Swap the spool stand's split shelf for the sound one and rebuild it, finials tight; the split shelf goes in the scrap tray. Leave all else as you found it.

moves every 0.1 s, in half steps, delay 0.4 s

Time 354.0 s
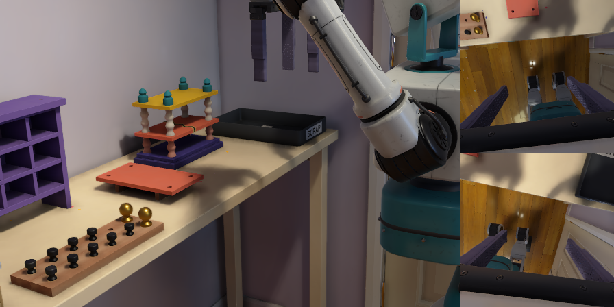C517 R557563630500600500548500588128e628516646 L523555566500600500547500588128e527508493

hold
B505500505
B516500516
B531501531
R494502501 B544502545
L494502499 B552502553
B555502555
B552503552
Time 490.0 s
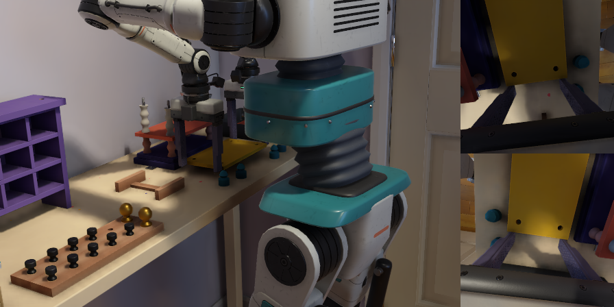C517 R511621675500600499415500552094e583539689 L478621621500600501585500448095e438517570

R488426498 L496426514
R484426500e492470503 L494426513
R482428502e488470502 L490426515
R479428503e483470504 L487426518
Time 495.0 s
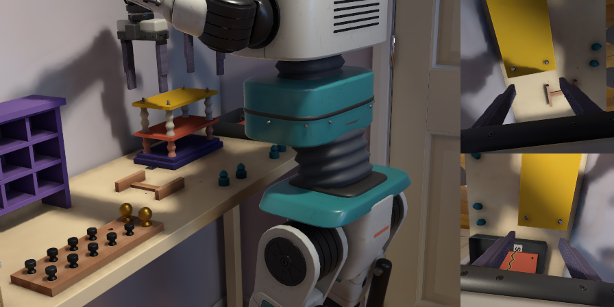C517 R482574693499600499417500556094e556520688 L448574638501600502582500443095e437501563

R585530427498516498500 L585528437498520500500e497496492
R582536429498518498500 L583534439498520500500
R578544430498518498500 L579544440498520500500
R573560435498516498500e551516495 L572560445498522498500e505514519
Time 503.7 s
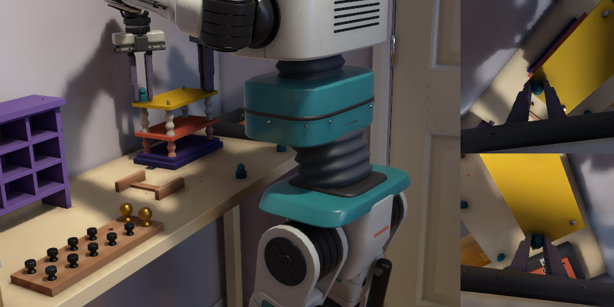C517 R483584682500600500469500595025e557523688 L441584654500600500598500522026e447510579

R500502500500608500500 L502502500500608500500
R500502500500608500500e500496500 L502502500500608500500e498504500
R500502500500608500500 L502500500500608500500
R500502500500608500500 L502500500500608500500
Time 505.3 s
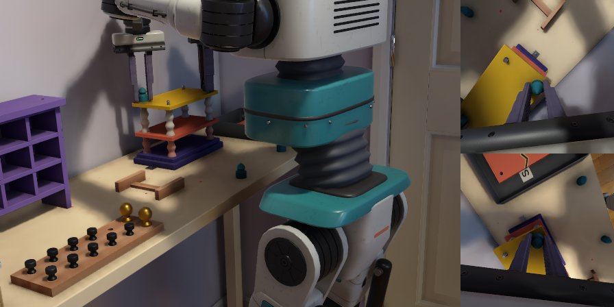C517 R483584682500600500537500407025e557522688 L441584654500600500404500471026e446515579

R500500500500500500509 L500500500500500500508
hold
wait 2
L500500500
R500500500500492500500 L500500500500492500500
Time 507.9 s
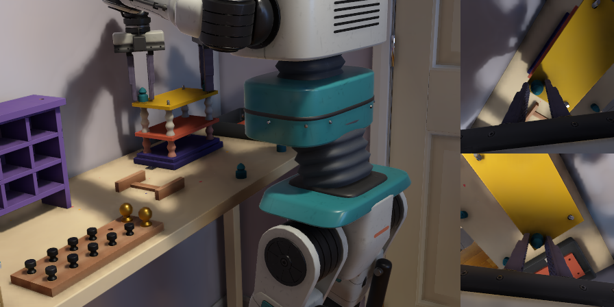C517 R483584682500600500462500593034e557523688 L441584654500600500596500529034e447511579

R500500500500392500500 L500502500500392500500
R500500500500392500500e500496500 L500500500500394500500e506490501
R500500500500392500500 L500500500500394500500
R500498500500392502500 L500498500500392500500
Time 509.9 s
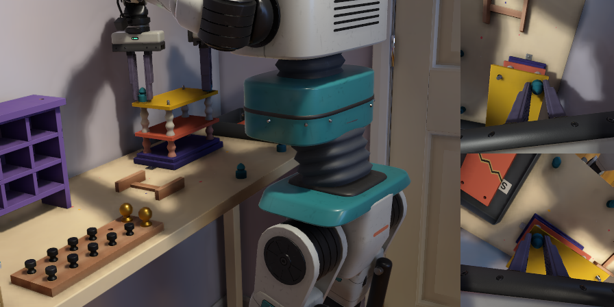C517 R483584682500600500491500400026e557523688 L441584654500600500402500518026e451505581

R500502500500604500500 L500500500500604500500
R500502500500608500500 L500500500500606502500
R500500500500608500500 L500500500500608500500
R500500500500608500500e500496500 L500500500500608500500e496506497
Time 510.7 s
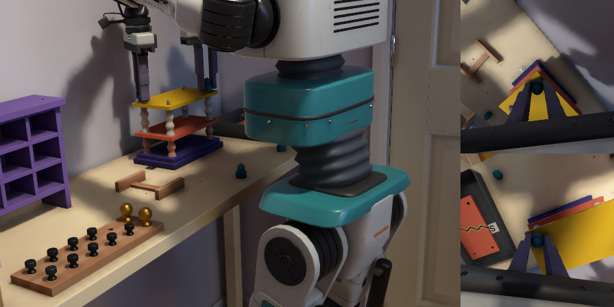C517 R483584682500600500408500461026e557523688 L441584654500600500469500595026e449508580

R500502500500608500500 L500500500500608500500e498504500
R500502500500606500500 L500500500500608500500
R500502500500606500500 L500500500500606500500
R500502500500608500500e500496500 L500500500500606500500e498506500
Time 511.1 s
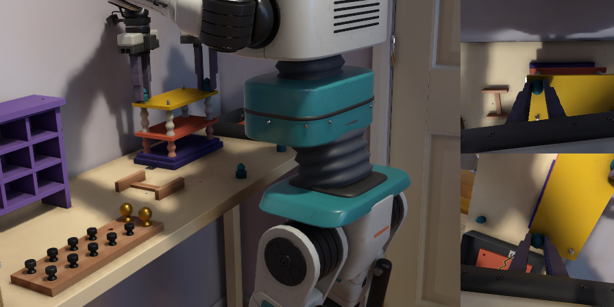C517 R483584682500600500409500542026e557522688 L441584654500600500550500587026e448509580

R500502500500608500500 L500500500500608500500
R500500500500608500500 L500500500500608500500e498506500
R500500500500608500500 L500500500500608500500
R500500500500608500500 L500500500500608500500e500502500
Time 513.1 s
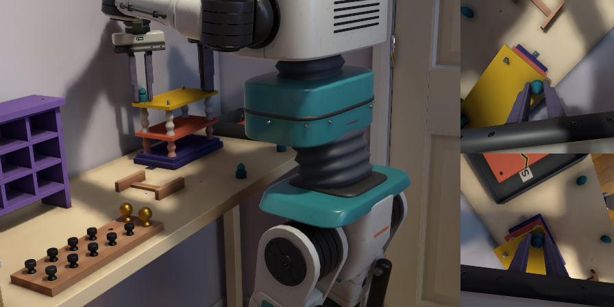C517 R483584682500600500537500407026e557523688 L441584654500600500404500471026e446515579

R500500500500500500508 L500500500500500500508
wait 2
R500500500500492500500 L500500500500492500500
R500500500500454500500 L500500500500454500500
R500500500500414500500e500496500 L500500500500414500500e501492496
R500500500500396500500 L500500500500396500500
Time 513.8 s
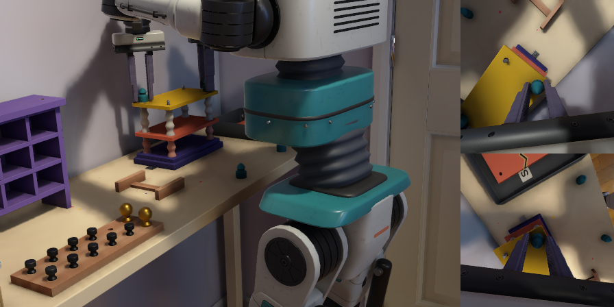C517 R483584682500600500537500407036e557523688 L441584654500600500404500471036e446515579

R500500500500392500500 L500500500500392500500
R500502500500392500500 L500500500500392500500e500496498
R500500500500392500500 L500500500500392500500
R500500500500392500500e500496500 L500500500500392500500e502492500
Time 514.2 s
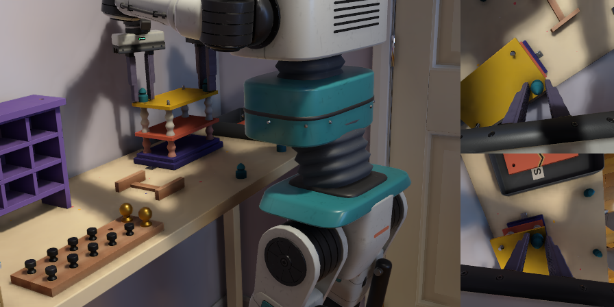C517 R483584682500600500567500425034e557522688 L441584654500600500420500440034e446515579

R500500500500392500500 L500502498500392500500
R500500500500392500500 L500500500500392500500
R500500500500392500500 L500500500500392500500e503494505
R500500500500392500500 L500500500500392500500
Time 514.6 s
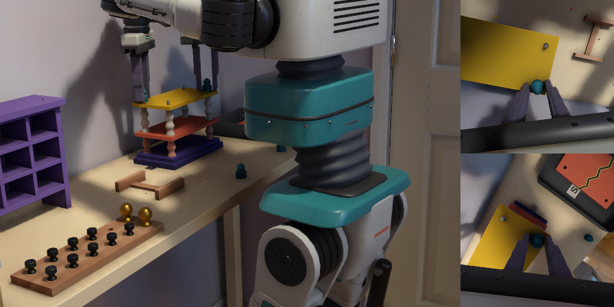C517 R483584682500600500600500499034e557523688 L441584654500600500490500401034e446514579

R500500500500394500500e502494498 L500498500500394500500
R500500500500394500500 L500500500500394498500e502494500
R500498500500392500500 L500500500500392500500
R500500500502392500500 L500500500500392500500
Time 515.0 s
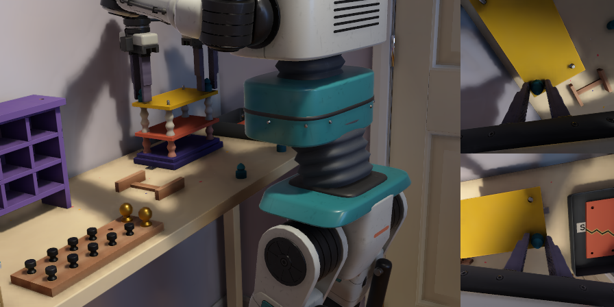C517 R483584682500600500568500573034e558523688 L441585654500600500567500426034e447513579

R500502500502392500500 L500500500500392500500e504490501
R500500500500392500500 L500500500500392500500
R500500500500392500500 L500498500500392500500
R500500500500392500500e500496500 L500500500500392498500e502492498
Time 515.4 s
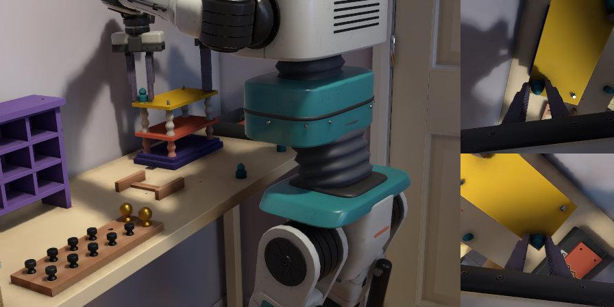C517 R483584682500600499493500600034e558522688 L441584654500600500600500498034e447511579

R500500500500392500500 L500500500500392498500
R500500500500392500500 L500500500500392500500
R500500500500392500500 L500500500500394500500e504490501
R500500500500394500500 L500500500500394500500
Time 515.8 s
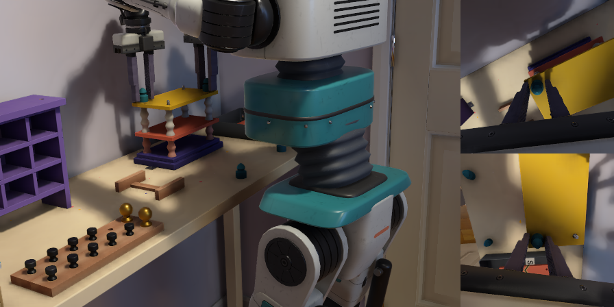C517 R483584682500600500422500562034e558523688 L441584654499600500569500573034e448510580

R500500500500394500500e500496500 L500500500500392500500
R500500500500392500500 L500500500500392500500
R500500500500392500500 L500500500500392500500
R500500500500392500500e502498500 L500500500500392500500e508488499
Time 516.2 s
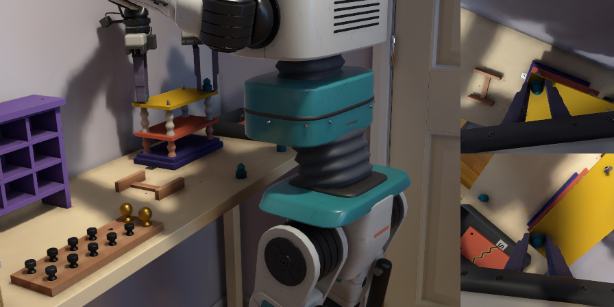C517 R483584682500600500401500484034e557523688 L441584654500600500493500600034e449508580

R500500502500400500500 L500500500500400500500
R500498500500438500500 L500498500500438500500
hold
hold
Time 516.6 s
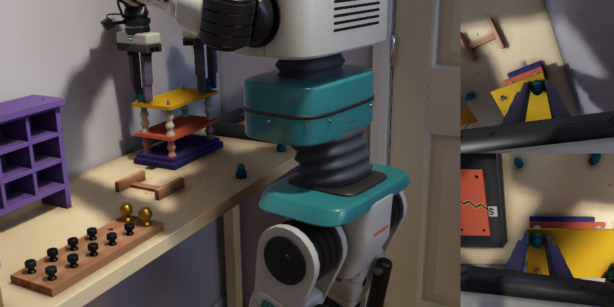C517 R483584682500600500445500417034e557523688 L441584654500600500422500562034e449507580

R500502500500500500466 L500500500500500500466
hold
hold
hold
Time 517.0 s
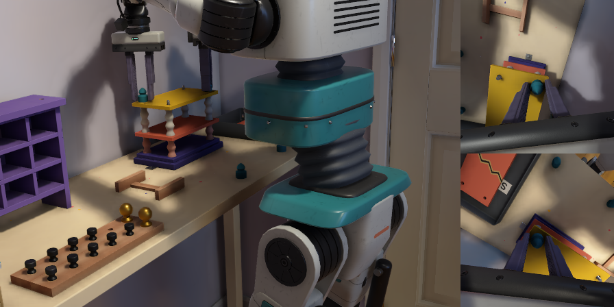C517 R483584682500600500490500400034e557523688 L441584654500600500402500518034e451505581

R500500500500508500500 L500502500500508500500
R500500500500546500500 L500502500500546500500
R500500500500586500500e502498502 L500502500500588500500
R500500500500604500500 L500502500500604500500
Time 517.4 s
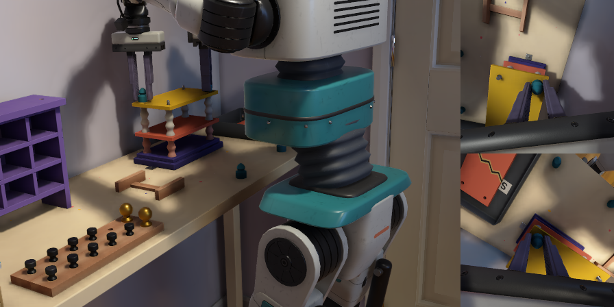C517 R483584682500600500490500400026e557523688 L441584654500600500402500518025e450505581

R500500500500608500500 L500502500500606500500
R500500500500608500500e502498500 L500502500500608500500e498506498
R500500500500608500500 L500502500500608500500
R500500500500608500500 L500502500500608500500
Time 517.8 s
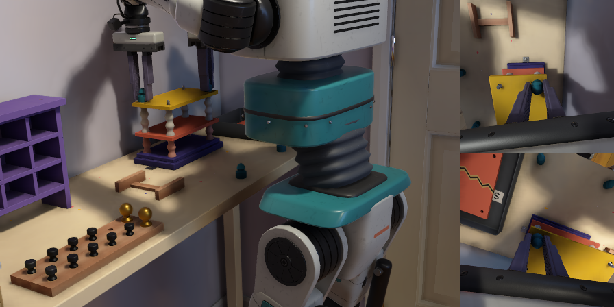C517 R483585682500600500457500410025e557523688 L441584654500600500414500551025e450506581

R500500500502608500500 L500502500500608500500e496506497
R500500500502608500500e500496502 L500502500500608500500
R500500500500608500500 L500502500500608500500
R500500500500608500500 L500502500500608500500
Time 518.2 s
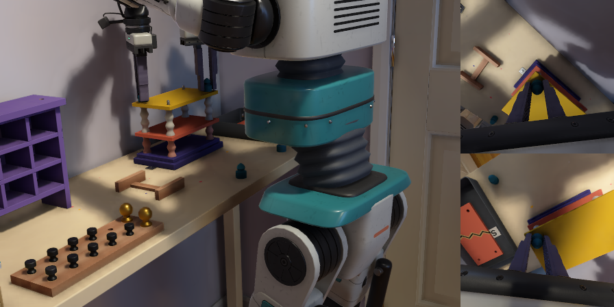C517 R483585682500600500404500471025e557523688 L441584654500600500479500598025e449508580

R500500500500608500500e500498502 L500502500500608500500
R500500500500608500500 L500502500500608500500
R500500500500608500500 L500502500500608500500e498506498
R500500500500608500500e502498500 L500502500500608500500e500502500
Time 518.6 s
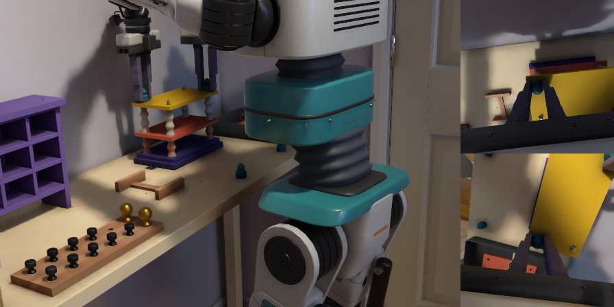C517 R483585682500600500414500551025e557523688 L441584654500600500558500581025e448509580

R500500500500608500500 L500502500500606500500
R500500500500608500500 L500502500500606500500
R500500500500606500500 L500502500500608500500
R500500500500606500500e500494500 L500502500500608500500e500500500
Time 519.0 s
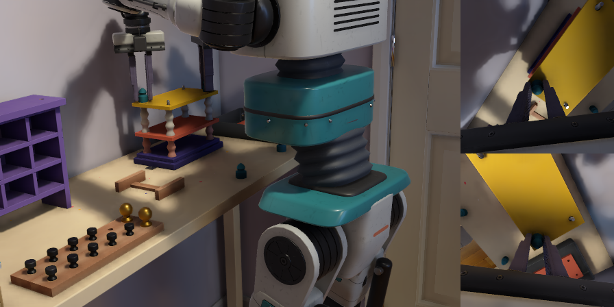C517 R483585682500600500479500598025e557523688 L441584654500600500599500512025e447511579

R500500500500608500500 L500502500500608500500
R500500500500608500500 L500502500500608500500
R500500500500608500500 L500502500500608500500
R500500500500608500500e500496500 L500502500500608500500e500502500
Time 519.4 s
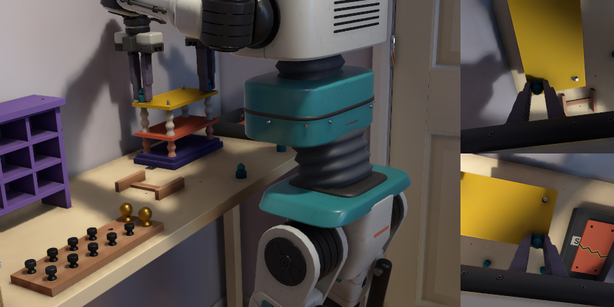C517 R483585682500600500558500582025e557523688 L441584654500600500576500435025e447513579

R500500500500608500500 L500502500500608500500
R500500500500608500500 L500502500500608500500
R500500500500608500500 L500502500500608500500
R500500500500608500500e498496500 L500502500500608500500e500500498
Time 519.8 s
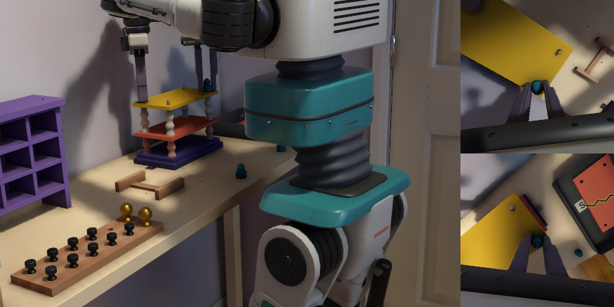C517 R483585682500600500599500513025e558523688 L441584654500600500504500400025e446514579

R500500500500600500500 L500502500500600500500
R500500500500562500500 L500502500500562500500
R500500500500522500500
hold
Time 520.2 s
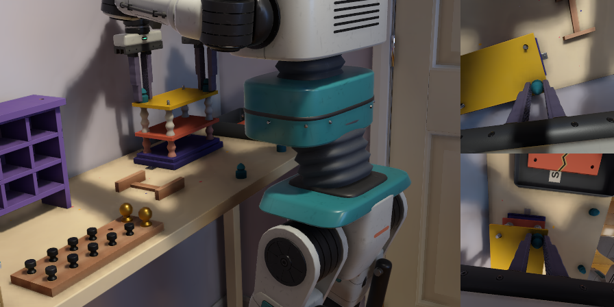C517 R483585682500600500576500435025e558523688 L441584654500600500429500430025e446515579

L500502500500500500500
R500500500500500500510 L500502500500500500510
R500500500500500500509 L500502500500500500509
hold
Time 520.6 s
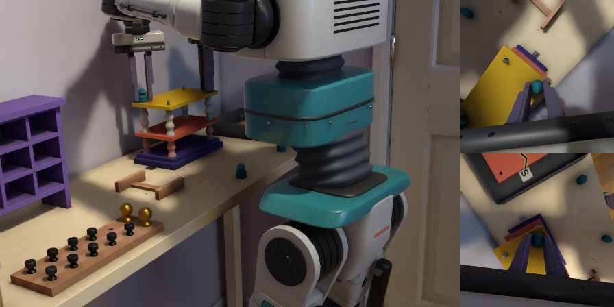C517 R483585682500600500537500407025e557523688 L441585654500600500404500471025e446515579

L500500500
hold
hold
R500500500500492500500 L500500500500492500500
R500500500500454500500 L500500500500456500500
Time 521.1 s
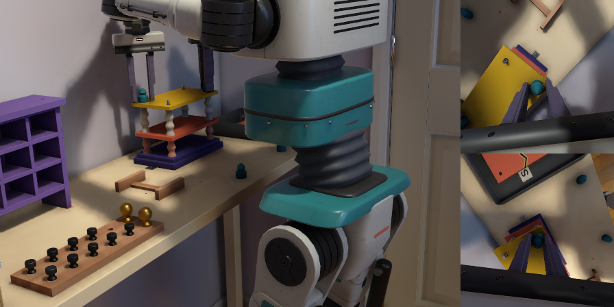C517 R483585682500600500537500407025e558523688 L441585654500600500404500471035e446515579

R500500500500416500500 L500500500500416500500
R500500500500400500500e500496500 L500500500500398500500e500492498
R500500500500396500500 L500500500500396500500
R500500500500396500500 L500498500500396500500
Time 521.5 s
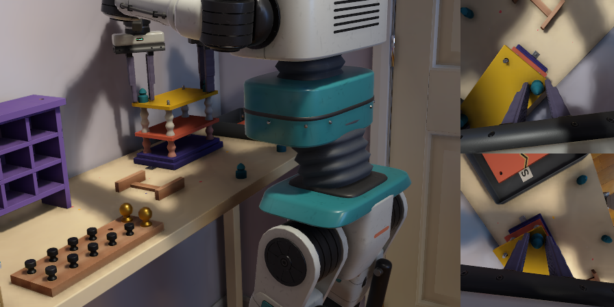C517 R483585682500600500539500408034e558523688 L441585654500600500405500469034e446515579

R500500500500396498500 L500500500500396500500e502494502
R500500500500396500500 L500500500500396500500
R500500500500396500500e502498500 L500500500500396500500
R502500500500396500500 L500500500500396500500
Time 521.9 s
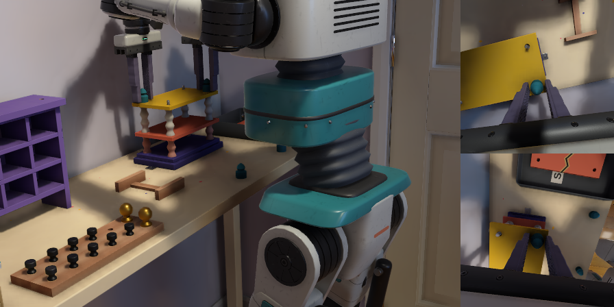C517 R483585682500600500590500456034e558523688 L441585654500600500449500414034e446514579

R500500500500396500500 L500500500500396500500
R500500500500396500500e500496500 L500500500498396500500e508492503
R500500500500404500500 L500500500498404500500
R500500500500442500500 L500498500500442500500
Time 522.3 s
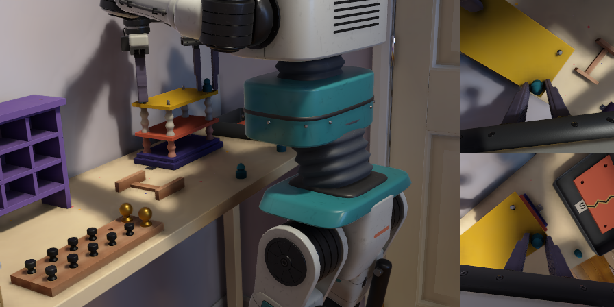C517 R483585682500600500594500534034e558523688 L441585654500600500526500403034e446513579

R500500500500480500500 L500500500500480500500
hold
R500500500500500500466 L500502500500500500466
hold
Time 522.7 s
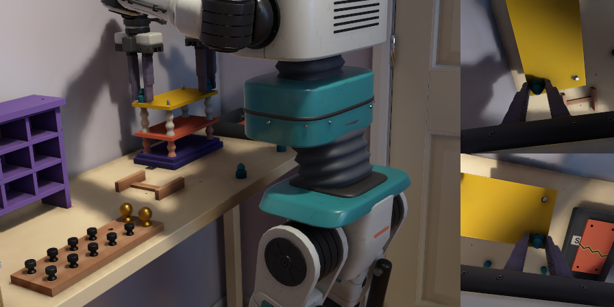C517 R483585682500600500543500590034e558523688 L441585654500600500586500449034e447512580

hold
hold
hold
hold
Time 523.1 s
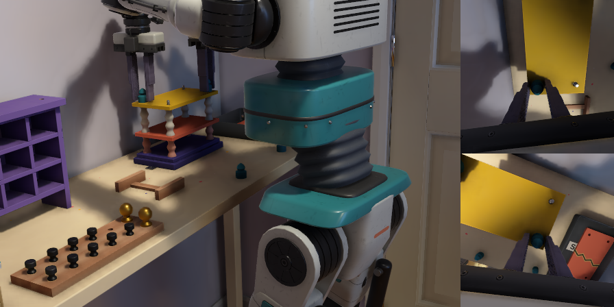C517 R483585682500600500535500594034e558523688 L441585654500600500590500457034e447512580

R500500500500508500500 L500500500500508500500
R500500500500546500500 L500500500500546500500
R500500500500584500500 L500500500500584500500
R500500500500600500500e500496500 L500500500500600500500e500498500
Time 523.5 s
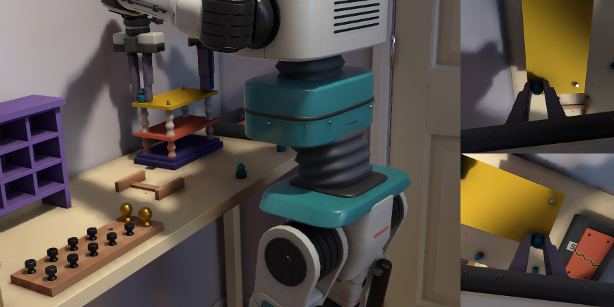C517 R483585682500600500535500594025e558523688 L441585654500600500590500457025e447512579

R500500500500604500500 L500500500500604500500
R500500500500606500500 L500500500500606500500
R500500500500608500500 L500500500500606500500
R500500500500608500500e500496500 L500500500500608500500e498504498
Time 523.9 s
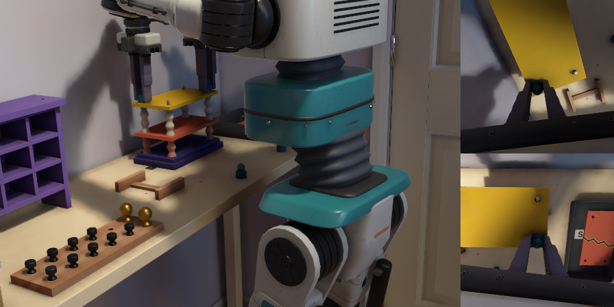C517 R483585682500600500571500571025e558523688 L441585654500600500564500423025e447513579

R500500500500606500500 L502500500500608500500
R500500502500606500500 L502500500500606500500
R500500502500600500500 L500500500500600500500e499500496
R500500500500564500500 L500500500500564500500
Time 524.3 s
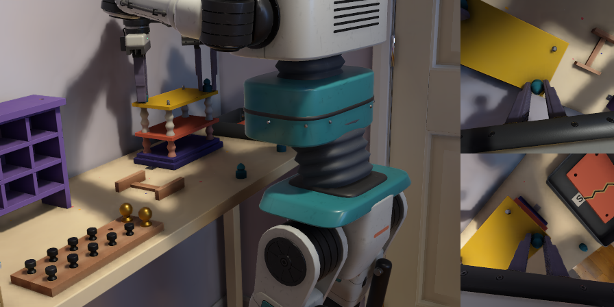C517 R483585682500600500600500499026e557523688 L441585654500600500491500400027e447514579

hold
hold
hold
R500500500500544500500e500494498
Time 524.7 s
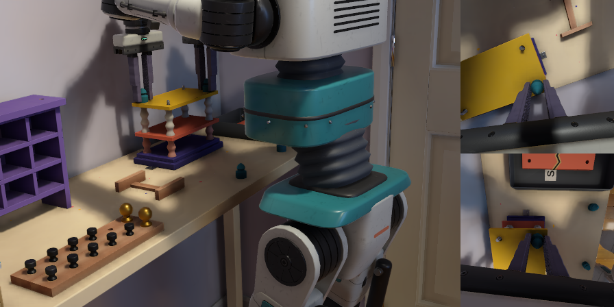C517 R483585682500600500574500432026e557523688 L441585654500600500426500432027e446515579

R500500500500582500500
R500500500500560500500
R500500500500524500500
hold
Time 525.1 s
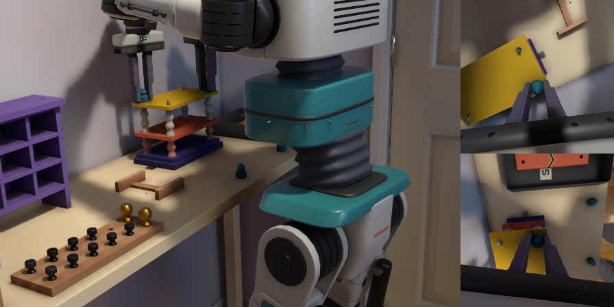C517 R483585682500600500567500426025e557523688 L441585654500600500424500435026e446515579

hold
L500500500500546500500
L500500500500584500500
L500500500500560500500
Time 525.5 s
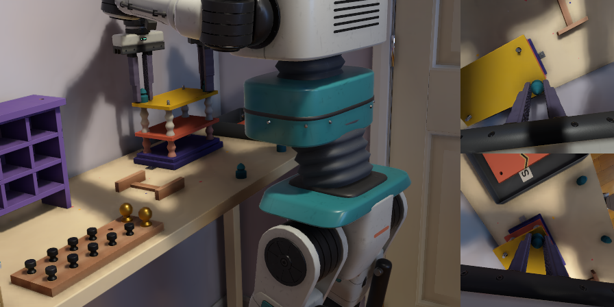C517 R483585682500600500538500408026e557523688 L441585654500600500424500435026e446515579

L500500500500522500500
hold
hold
R500500500500502500526 L500500500500500500527
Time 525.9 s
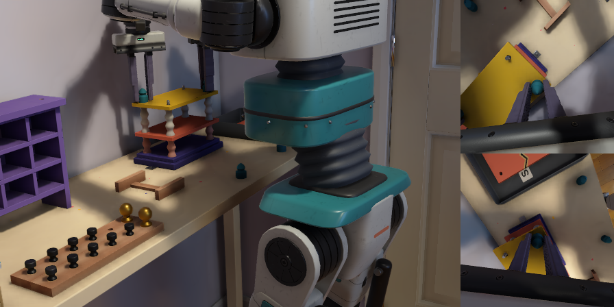C517 R483585682500600500538500408026e557523688 L441585654500600500406500467026e446516579

hold
hold
hold
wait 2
R500498500 L500498500
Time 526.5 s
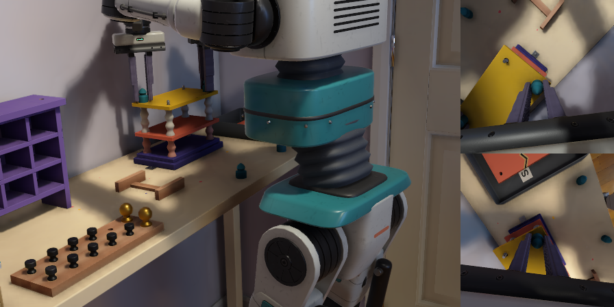C517 R483585682500600500538500407026e557523688 L441585654500600500404500471025e446516579

R500488500 L500488500
R500472500500492500500 L500472498500496500500
R506444499500456500500 L509442495500478500500e503460494
R515420496500420500500 L520420489500460500500
